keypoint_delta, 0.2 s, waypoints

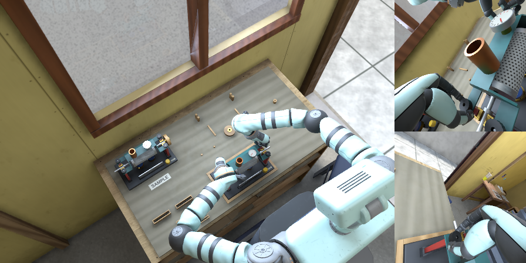R 250 1460 639, 0 100 0, 95 0 -30, 8, tips 12 24 104, 14 53 105, 6 37 59. L 67 1461 520, 0 100 -1, 21 -1 -98, 9, tips 14 -23 104, 13 -53 105, 6 -36 60. Base. Camera 1609, -2 90 44, 100 3 0

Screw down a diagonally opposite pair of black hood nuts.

R501499500510501504486501493t502512497i501490497m500500498 L500500500490500508512500490t499494499i502509498m500500498 B500500500
